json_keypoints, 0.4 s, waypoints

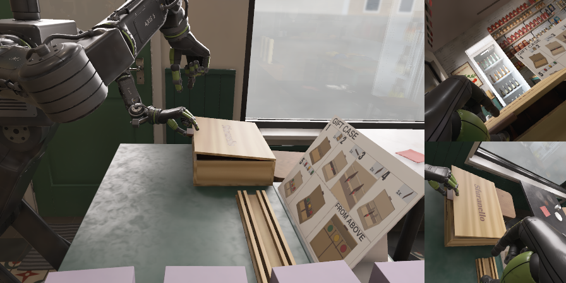R 424 -116 1171, -1 0 -100, 57 82 0, 17, tips 15 24 124, 15 69 125, 6 43 74, -10 40 66, -21 39 59. L 453 200 929, 75 -22 -62, -60 18 -78, 12, tips 15 -28 124, 15 -66 125, 6 -43 74, -10 -40 66, -22 -39 59. Base. Camera 423 -901 1347, 9 92 -38, 100 -8 4
{"right": {"points": [424.5, -116.0, 1291.2, 412.8, -131.2, 1171.3, 434.3, -100.5, 1171.2], "thumb": [15.2, 24.0, 124.1], "index": [15.3, 69.5, 125.3], "middle": [6.4, 43.4, 74.0], "ring": [-9.8, 40.3, 65.6], "little": [-21.1, 39.4, 59.3]}, "left": {"points": [362.5, 226.2, 1004.0, 443.1, 202.6, 916.8, 462.0, 196.9, 941.6], "thumb": [15.1, -28.0, 124.2], "index": [14.8, -65.9, 125.4], "middle": [6.4, -43.5, 74.3], "ring": [-9.8, -40.4, 66.3], "little": [-21.7, -39.4, 59.3]}, "base": [0.0, 0.0, 0.000]}

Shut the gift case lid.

{"right": {"points": [424.4, -116.2, 1291.3, 412.7, -131.4, 1171.3, 434.2, -100.7, 1171.2], "thumb": [15.0, 24.8, 124.0], "index": [14.8, 69.6, 125.3], "middle": [6.3, 43.6, 73.8], "ring": [-9.8, 40.5, 65.3], "little": [-21.2, 39.0, 59.3]}, "left": {"points": [358.3, 226.6, 990.1, 441.8, 201.9, 906.1, 459.6, 196.6, 931.1], "thumb": [14.1, -28.0, 124.2], "index": [14.4, -66.3, 125.2], "middle": [6.4, -43.5, 74.4], "little": [-21.2, -39.5, 58.8]}, "base": [0.1, 0.0, 0.000]}
